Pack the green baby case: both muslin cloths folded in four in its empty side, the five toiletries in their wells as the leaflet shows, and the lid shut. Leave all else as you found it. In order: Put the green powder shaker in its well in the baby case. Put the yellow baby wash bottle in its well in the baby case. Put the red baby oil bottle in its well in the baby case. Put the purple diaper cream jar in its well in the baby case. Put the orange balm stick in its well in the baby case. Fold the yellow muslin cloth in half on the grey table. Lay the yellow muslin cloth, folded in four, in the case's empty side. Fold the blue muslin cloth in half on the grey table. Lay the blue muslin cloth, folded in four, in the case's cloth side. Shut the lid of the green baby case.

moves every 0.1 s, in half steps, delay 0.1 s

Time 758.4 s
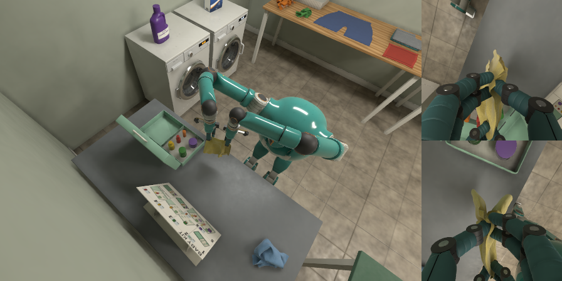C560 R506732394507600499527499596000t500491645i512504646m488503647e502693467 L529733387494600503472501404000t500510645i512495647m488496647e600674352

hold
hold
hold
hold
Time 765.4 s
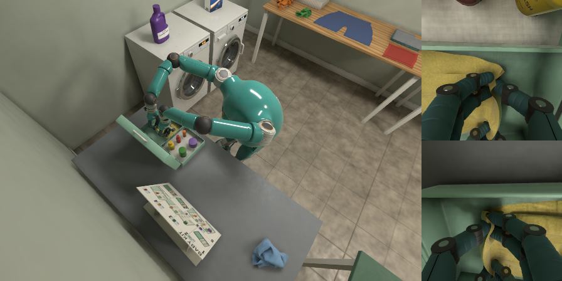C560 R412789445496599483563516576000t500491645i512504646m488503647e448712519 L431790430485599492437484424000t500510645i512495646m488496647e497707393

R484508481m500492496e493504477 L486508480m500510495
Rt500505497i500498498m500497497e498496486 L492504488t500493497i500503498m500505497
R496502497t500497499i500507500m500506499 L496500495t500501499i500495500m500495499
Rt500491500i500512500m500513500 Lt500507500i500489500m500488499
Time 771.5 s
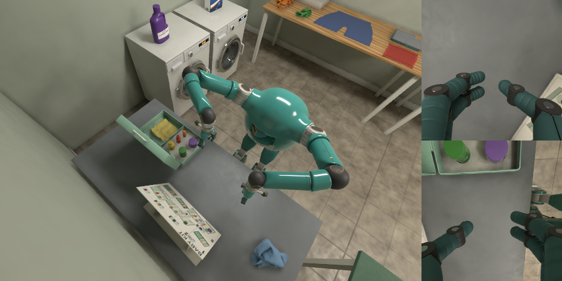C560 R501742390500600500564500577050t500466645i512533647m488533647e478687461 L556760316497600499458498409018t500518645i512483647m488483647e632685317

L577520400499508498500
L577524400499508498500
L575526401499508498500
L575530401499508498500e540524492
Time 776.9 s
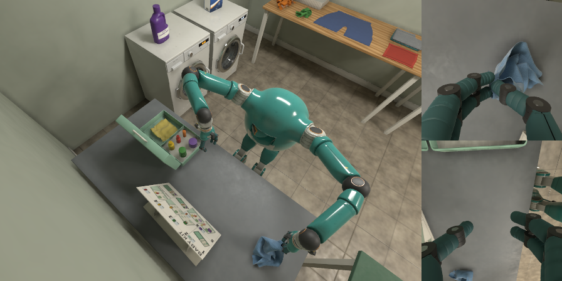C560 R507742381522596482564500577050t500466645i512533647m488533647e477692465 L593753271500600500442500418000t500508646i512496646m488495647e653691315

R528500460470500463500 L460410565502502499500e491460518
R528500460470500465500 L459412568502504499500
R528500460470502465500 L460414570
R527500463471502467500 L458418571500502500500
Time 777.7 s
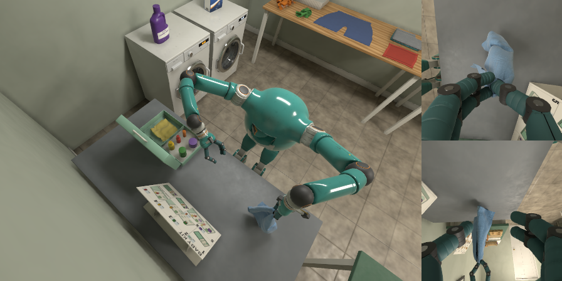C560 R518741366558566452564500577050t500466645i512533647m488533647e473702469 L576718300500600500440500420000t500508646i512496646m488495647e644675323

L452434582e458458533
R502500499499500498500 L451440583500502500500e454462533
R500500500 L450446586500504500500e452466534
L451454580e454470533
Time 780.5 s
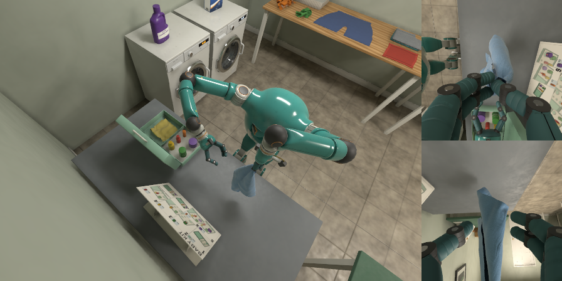C560 R519741365560562450564500577050t500466645i512533647m488533647e473703469 L554695336500600500436500423000t500508646i512496646m488495647e625661337

hold
hold
hold
hold
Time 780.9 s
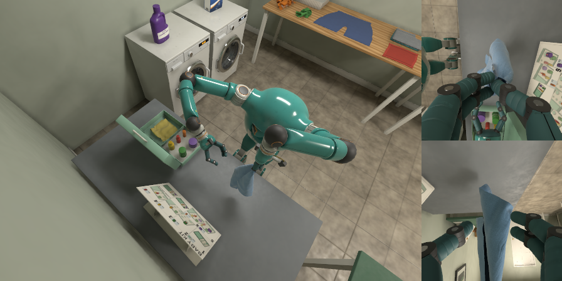C560 R519741365560562450564500577050t500466645i512533647m488533647e473703469 L554695336500600500436500423000t500508646i512496646m488495647e625661337

hold
hold
hold
hold
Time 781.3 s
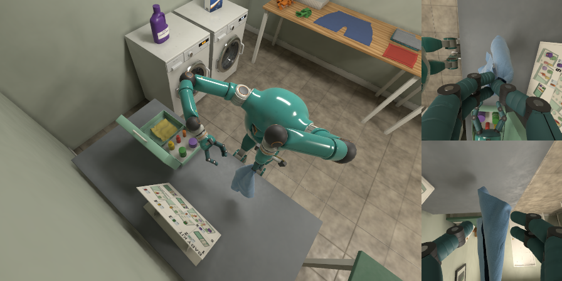C560 R519741365560562450564500577050t500466645i512533647m488533647e473703469 L554695336500600500436500423000t500508646i512496646m488495647e625661337

hold
hold
hold
hold
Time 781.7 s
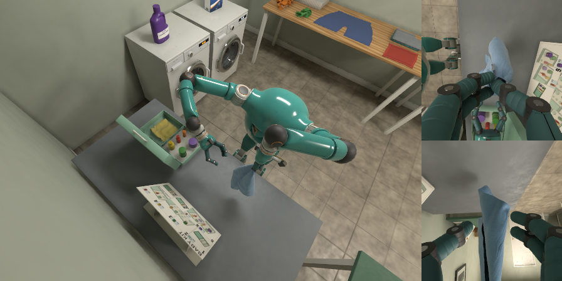C560 R519741365560562450564500577050t500466645i512533647m488533647e473703469 L554695336500600500436500423000t500508646i512496646m488495647e625661337

hold
hold
hold
hold
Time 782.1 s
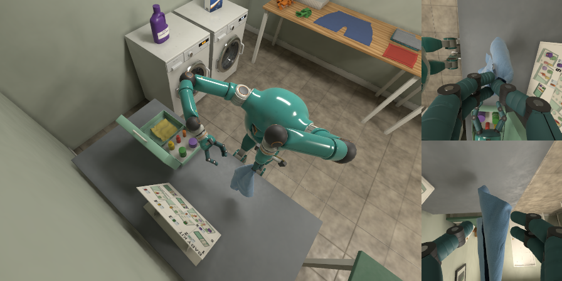C560 R519741365560562450564500577050t500466645i512533647m488533647e473703469 L554695336500600500436500423000t500508646i512496646m488495647e625661337

hold
hold
hold
hold
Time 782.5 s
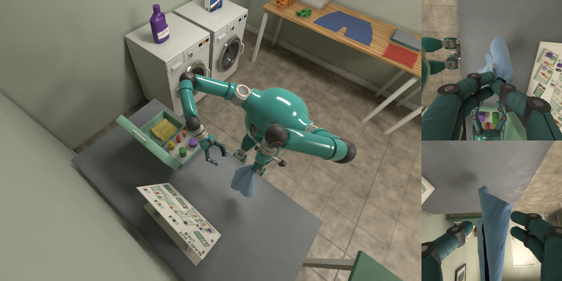C560 R519741365560562450564500577050t500466645i512533647m488533647e473703469 L554695336500600500436500423000t500508646i512496646m488495647e625661337

hold
hold
hold
hold
L499498498500490500500
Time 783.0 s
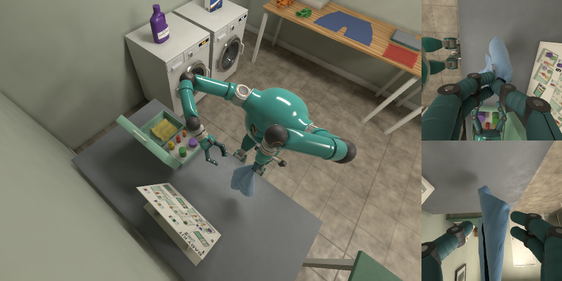C560 R519741365560562450564500577050t500466645i512533647m488533647e473703469 L554695336500600500436500423000t500508646i512496646m488495647e625661337

L496498495500478500500
L495500494500472500500
L495502494500468500500
L492500493500462500500
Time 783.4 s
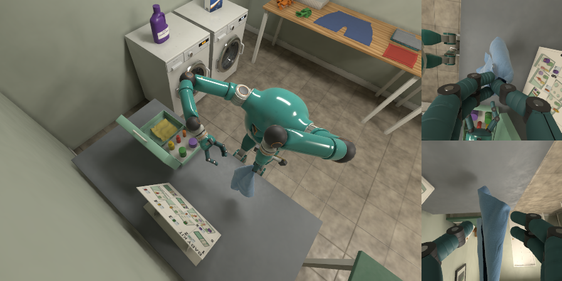C560 R519741365560562450564500577050t500466645i512533647m488533647e473703469 L553695335500600500449500414000t500508646i512496646m488495647e624661338

R502502499500502500500t500504500i500496500m500496500 L491498491500456500500
R510506493500512500500t500512500i500488500m500488500 L490500489500452500500
R517512485500522500500 L490500489500448500500
R525516477500528500500t500508500i500493500m500492500e505480496 L490500489500448500500
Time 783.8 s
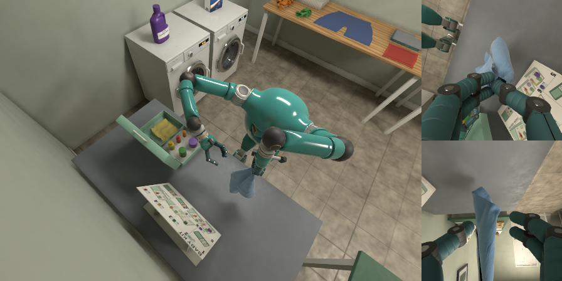C560 R521742363556562445570500571033t500475646i512525647m488525647e473702469 L551694332500600500485500401000t500507646i512496646m488495647e621660340

R528516476500532500500t500504499i500497499m500497499e507472488 L490500487498448501500
R528514476500530500500t500503500i500497500m500497500e508466485 L492500488498456501500
R526516479500528500500t500503499e512460479 L494500492500464500500
R524514480500528500500t500506498i500495499m500495499 L495500494500470500500
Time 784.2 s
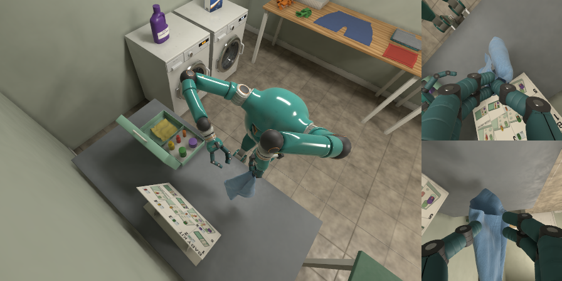C560 R526746358542562434584500554025t500479645i512521646m488521646e475695465 L549695330500600500519500402000t500507645i512496646m488495647e619660341

R522514481502528499500t500501500i500499500m500499500 L495500494500472500500
R523514483502526499500t500504499i500497499m500497499e512472464 L495500494500472500500e493494510
R523514483500524500500t500497502i500501501m500501501e501498464 L495500494500474500500
R520512482500524500500t500501500i500498500m500498500e494516463 L494500496500476500500
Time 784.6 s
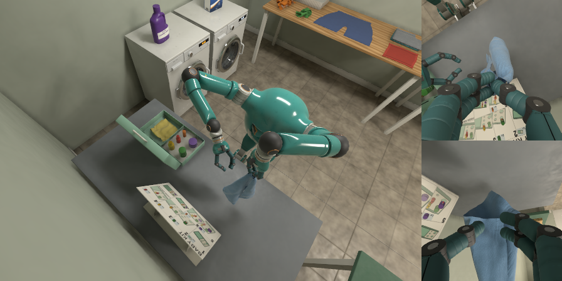C560 R531749353529562427593500537019t500482644i512518646m488518646e478690457 L548694329500600500539500408000t500507645i512496646m488495647e618659343

R519514480500526500500t500498501i500501501m500501501 L495500494500470500500
R524516476500530500500 L493500490500458500500
R527516472500532500500e499534428 L490500489500452500500
R526514475500530500500e503540426 L490502489500452500500
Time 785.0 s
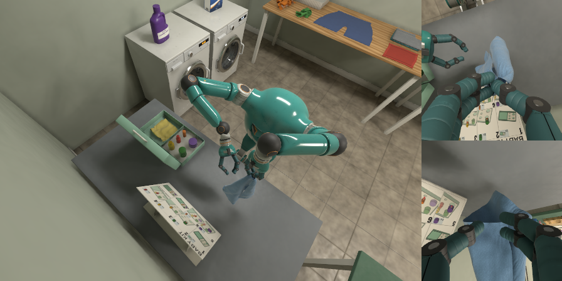C560 R536752348513562423599500517021t500481645i512519647m488519647e477696445 L546694327500600500563500423000t500507645i512496646m488495647e616659344

R518510483500522500500e504532443 L490500489498456501500e488508497
R507504492500512500500 L492500493498460501500
L495500494500468500500
L496498495500472500500
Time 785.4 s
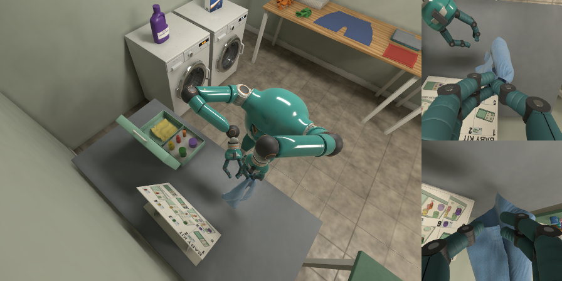C560 R538753346505562422600500506021t500481645i512519647m488519647e478700437 L545695325500600500583500445000t500507645i512496646m488495647e613660344

R500500500 L496500495500480500500
L498500496500490500500
hold
hold
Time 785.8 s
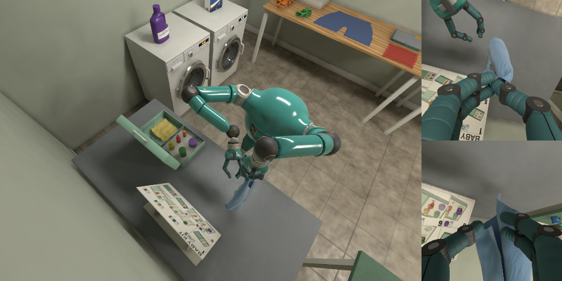C560 R538753346505562422600500507021t500481645i512519647m488519647e478700437 L544694324500600500588500453000t500507645i512496646m488495647e612660345

hold
hold
hold
hold
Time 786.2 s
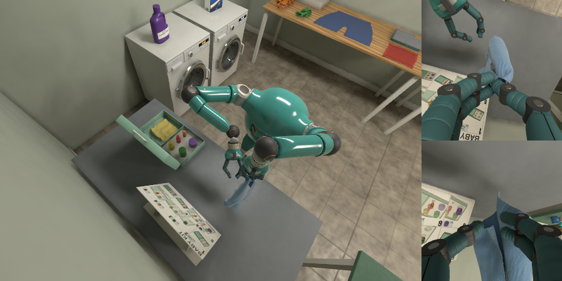C560 R538753346505562422600500507021t500481645i512519647m488519647e478700437 L544694324500600500588500453000t500507645i512496646m488495647e612660345

L498498501
hold
hold
hold
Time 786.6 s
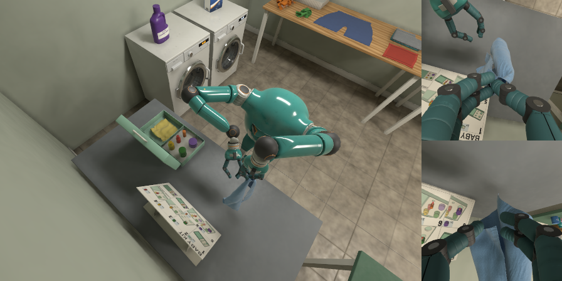C560 R538753346505562422600500507021t500481645i512519647m488519647e478700437 L544694324500600500588500453000t500507645i512496646m488495647e612660345

hold
hold
hold
hold
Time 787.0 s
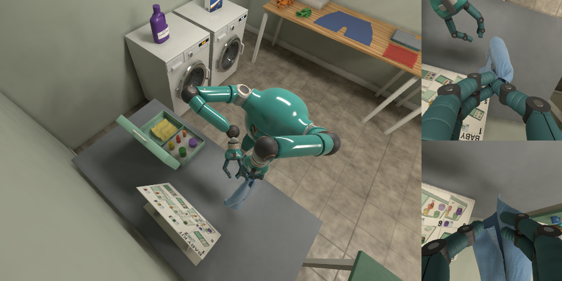C560 R538753346505562422600500507021t500481645i512519647m488519647e478700437 L544694324500600500588500453000t500507645i512496646m488495647e612660345

hold
hold
hold
hold
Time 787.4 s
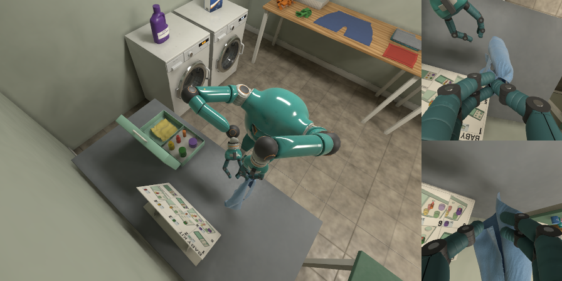C560 R538753346505562422600500507021t500481645i512519647m488519647e478700437 L544694324500600500588500453000t500507645i512496646m488495647e612660345

hold
hold
hold
hold
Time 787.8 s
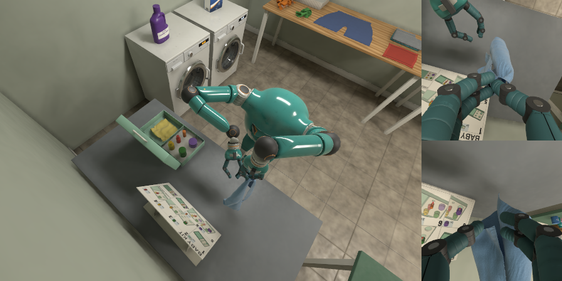C560 R538753346505562422600500507021t500481645i512519647m488519647e478700437 L544694324500600500588500453000t500507645i512496646m488495647e612660345

hold
hold
hold
hold
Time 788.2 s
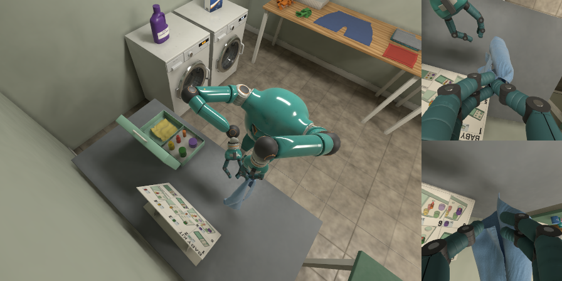C560 R538753346505562422600500507021t500481645i512519647m488519647e478700437 L544694324500600500588500453000t500507645i512496646m488495647e612660345

hold
hold
hold
hold
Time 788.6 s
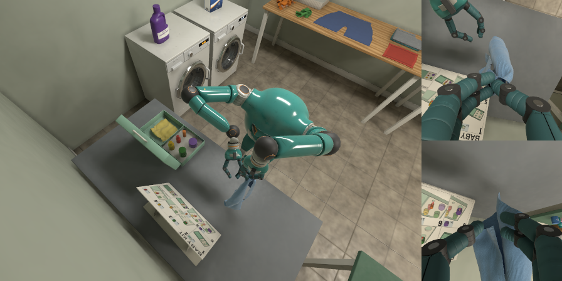C560 R538753346505562422600500507021t500481645i512519647m488519647e478700437 L544694324500600500588500453000t500507645i512496646m488495647e612660345

R499500489499500507500
R500498476498500514500e505508473
R501498464498498519500e512516459
R500498458499500521500e512520455
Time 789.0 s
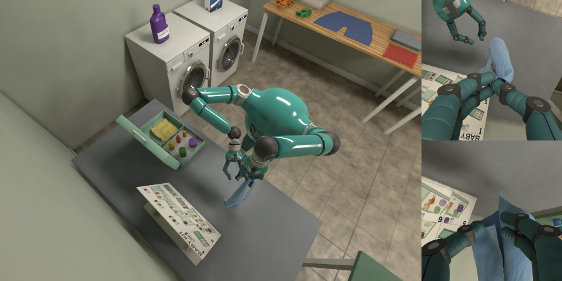C560 R538753341500561421599509507021t500481645i512519647m488519647e479701432 L544694324500600500588500453000t500507645i512496646m488495647e612660345

R501496455498500519500e515518453 L500500500
R501502455501500515500e519516456
R501498455498500510500e517504466
R502500462500500504500t500504500i500495500m500495500e514502474
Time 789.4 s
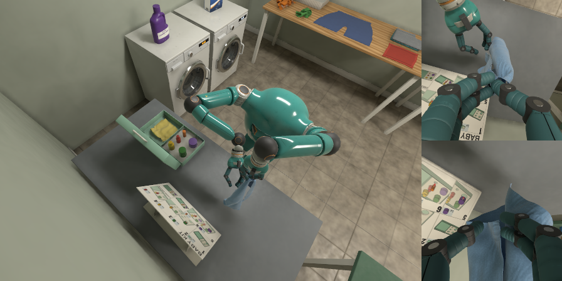C560 R538753331493560421598520507021t500481645i512519647m488519647e483704423 L544694324500600500588500453000t500507645i512496646m488495647e612660345

R503500468e512500479
R502498477t500504500i500494500m500494500e508504485
R501500488t500504501i500494500m500494500e502502495
Rt500504501i500494500m500494500
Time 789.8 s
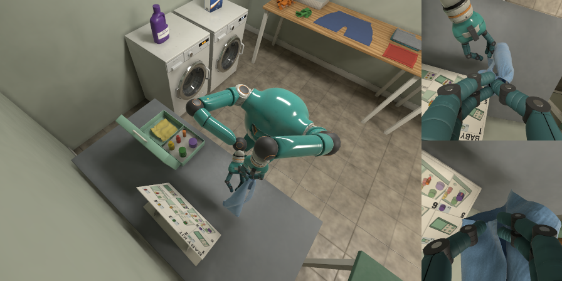C560 R538752326493561421598521507012t500485645i512513647m488513647e485704419 L544694324500600500588500453000t500507645i512496646m488495647e612660345

R500502500t500505500i500494500m500494500
Rt500506500i500494500m500494500
Rt500506500i500494500m500494500
Rt500506500i500494500m500494500
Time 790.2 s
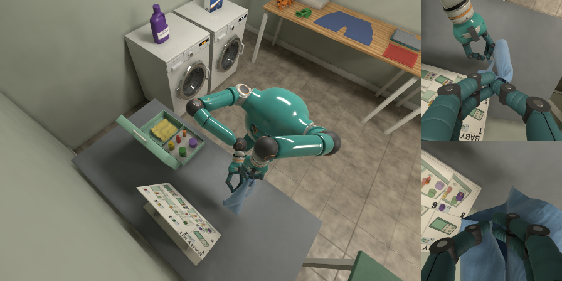C560 R538753326493561421598521507000t500492646i512506647m488506647e485704419 L544694324500600500588500453000t500507645i512496646m488495647e612660345

Rt500506500i500494500m500494500
Rt500506499i500495499m500495499
Rt500505498i500496498m500496498
Rt500509496i500492497m500492497
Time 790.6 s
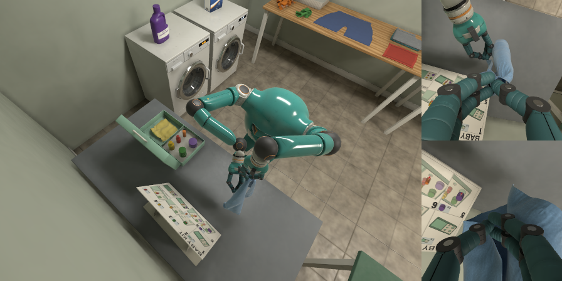C560 R538753326493561421598521507000t500495646i512503647m488503647e485704419 L544694324500600500588500453000t500507645i512496646m488495647e612660345

Rt500513494i500490495m500490495
Rt500513494i500489495m500489495
Rt500512494
hold
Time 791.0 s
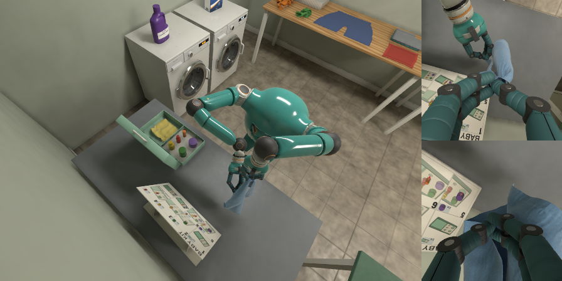C560 R538753326493561421598521507000t500496646i512502647m488502647e485704419 L544694324500600500588500453000t500507645i512496646m488495647e612660345

hold
hold
hold
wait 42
R498500505500492500500t500509495i500493496m500493496
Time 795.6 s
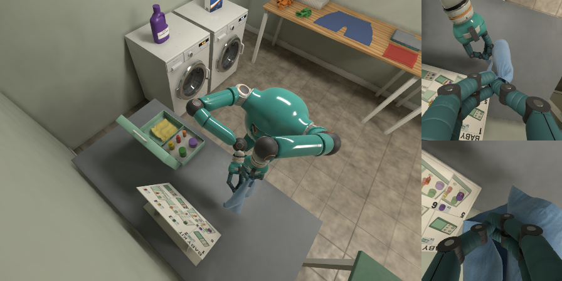C560 R538753326493561421598521507000t500496646i512502647m488502647e485704419 L544694324500600500588500453000t500507645i512496646m488495647e612660345

R495500513500484500500t500499497i500502498m500502498
R492500521498478501500t500488500i500513500m500513500
R490498527498474501500t500484500i500514500m500514500
R489498529500470500500t500486501i500514501m500514501
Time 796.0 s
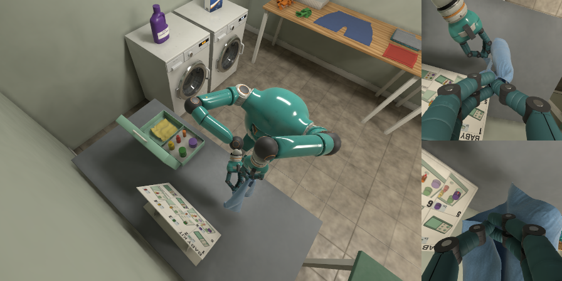C560 R537753330502560420596521519000t500491645i512507646m488507646e480705428 L544694324500600500588500453000t500507645i512496646m488495647e612660345

R490500527501470497500e479488554
R492502521499476498500e487486544 Le500500500
R494498516500482500500e494486529
R498500510500490500500
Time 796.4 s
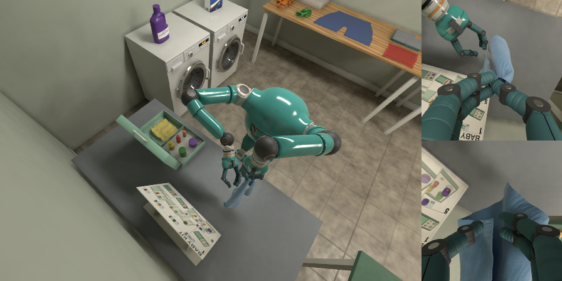C560 R536753335519560423590521538021t500480645i512518647m488518647e477702437 L544695324500600500588500453000t500507645i512496646m488495647e612660344

R499498503500496500500
R500500500
hold
hold
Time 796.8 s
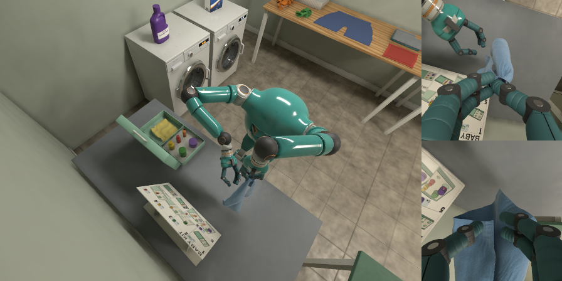C560 R536752336521560423589521540021t500480645i512518647m488518647e477702438 L544694324500600500588500453000t500507645i512496646m488495647e612660345

hold
hold
hold
hold
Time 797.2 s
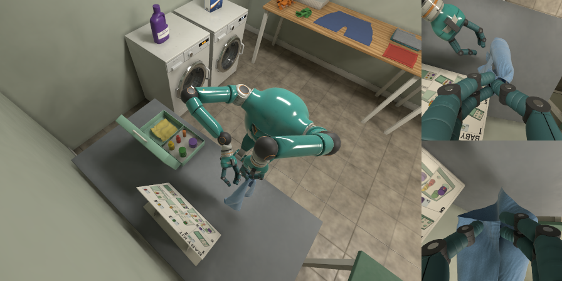C560 R536752336521560423589521540021t500480645i512518647m488518647e477702438 L544694324500600500588500453000t500507645i512496646m488495647e612660345

hold
hold
hold
hold
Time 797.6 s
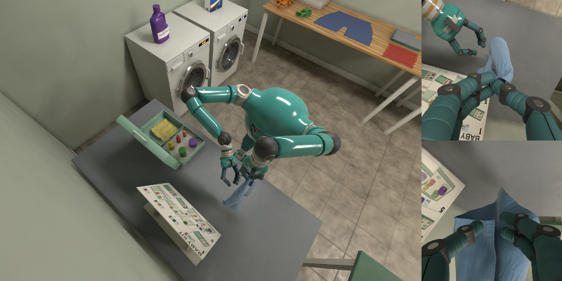C560 R536752336520560423589521540021t500480645i512518647m488518647e477702438 L544694324500600500588500453000t500507645i512496646m488495647e612660345

hold
hold
hold
hold
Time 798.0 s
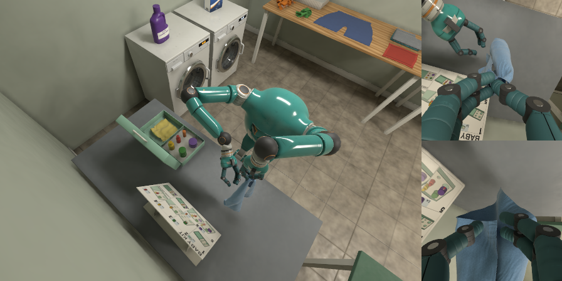C560 R536752336521560423589521540021t500480645i512518647m488518647e477702438 L544694324500600500588500453000t500507645i512496646m488495647e612660345

hold
hold
hold
hold
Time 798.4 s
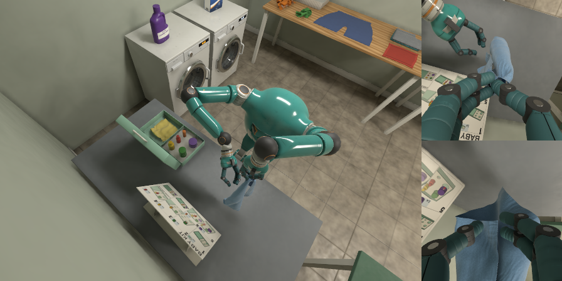C560 R536752336521560423589521540021t500480645i512518647m488518647e477702438 L544694324500600500588500453000t500507645i512496646m488495647e612660345

hold
hold
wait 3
R504506498500508500500
R508510494500516500500
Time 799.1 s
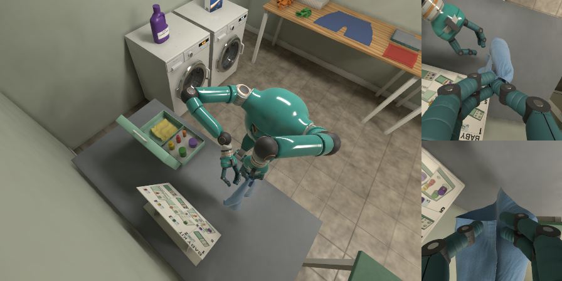C560 R535752336520560423590521539021t500480645i512518647m488518647e477703437 L544694324500600500588500453000t500507645i512496646m488495647e612660345

R514512491500524500500
R515512489500528500500
R514514487500528500500
R512512483500526500500e523506450
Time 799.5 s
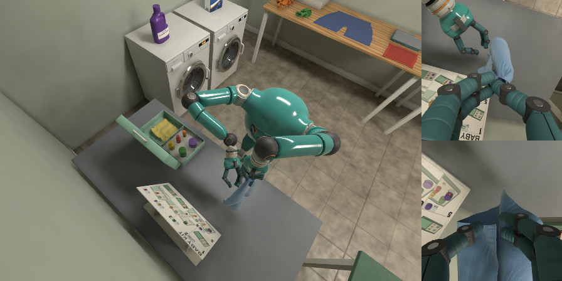C560 R538755334506560420595520523021t500480645i512518647m488518647e480707428 L544694324500600500588500453000t500507645i512496646m488495647e612660345

R508510479500520500500
R502506477501512502500
R495502476
R492500477
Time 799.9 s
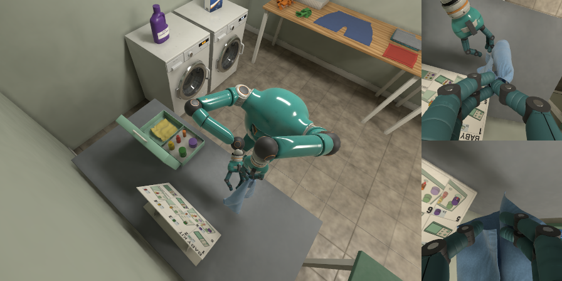C560 R539757329496560420597521511021t500480645i512518647m488518647e483708421 L544694324500600500588500453000t500507645i512496646m488495647e612660345

R490496478
R489490481
R493486486
R494484487
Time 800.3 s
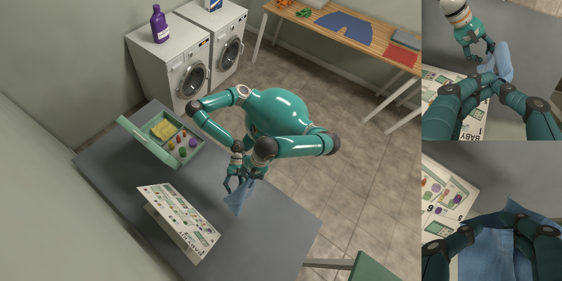C560 R537756325496561421597521511021t500480645i512518647m488518647e484707420 L544694324500600500588500453000t500507645i512496646m488495647e612660345

R496486491
R497488493
R498492496
hold
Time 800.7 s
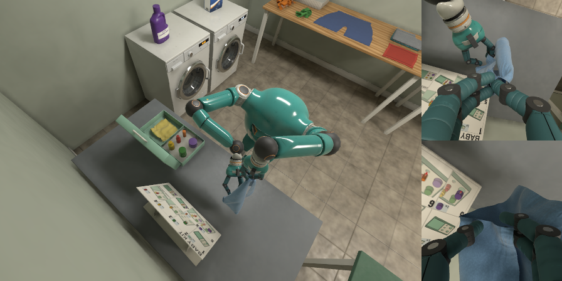C560 R536753323496561421597521511021t500480645i512518647m488518647e484706420 L544694324500600500588500453000t500507645i512496646m488495647e612660345

hold
hold
hold
hold
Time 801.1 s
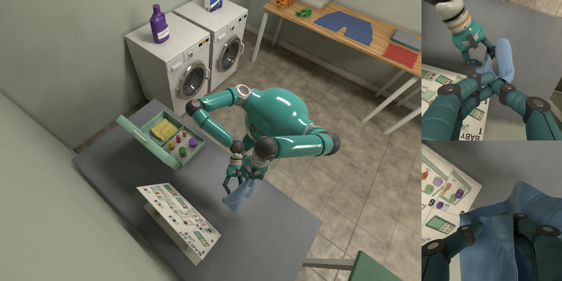C560 R536753323496561421597521511021t500480645i512518647m488518647e484706420 L544694324500600500588500453000t500507645i512496646m488495647e612660345

hold
hold
hold
hold
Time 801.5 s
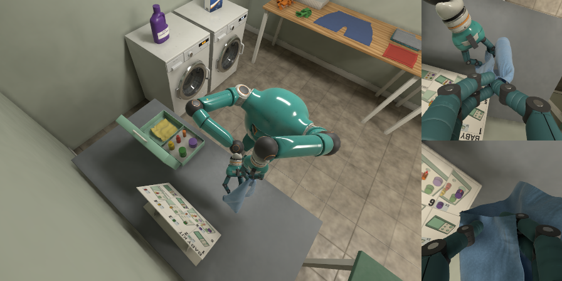C560 R536753323496561421597521511021t500480645i512518647m488518647e484706420 L544694324500600500588500453000t500507645i512496646m488495647e612660345

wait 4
Ri500498500m500499500
Rt500505500i500494500m500494500
R500498500
R501496502i500494500m500494500e501492502
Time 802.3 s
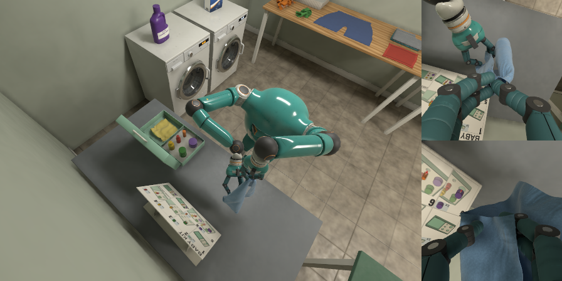C560 R536753323496561421597521511015t500483645i512514647m488515647e484706420 L544694324500600500588500453000t500507645i512496646m488495647e612660345

R501496502t500505500i500494500m500494500e501492502
R504498503t500505500i500494500m500494500e502496499
R503500501i500494499m500494499e500498500
R501498502t500505500i500494499m500494499
